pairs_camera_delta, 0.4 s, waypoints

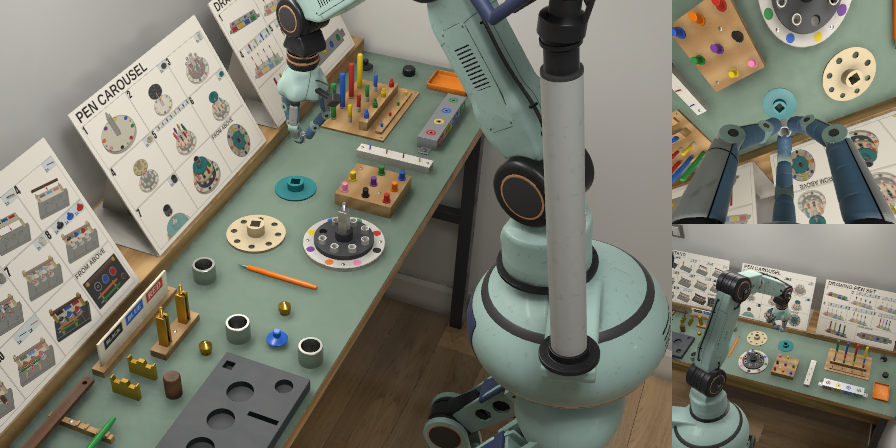R -65 -176 1909, -3 79 62, -98 9 -17, 10, tips 0 -12 146, 12 6 146, -11 7 146. Base. Camera 1187, 0 -79 -61

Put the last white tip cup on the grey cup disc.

position x=+16 y=+31 z=-40 rotation rx=-1.0 ry=+20.7 rz=+15.4 grip=-10 thumb thumb_x=+0 thumb_y=+8 thumb_z=-4 index index_x=-10 index_y=-6 index_z=-6 middle middle_x=+8 middle_y=-6 middle_z=-5 | base forward=+0 left=+0 turn_left=+0.0
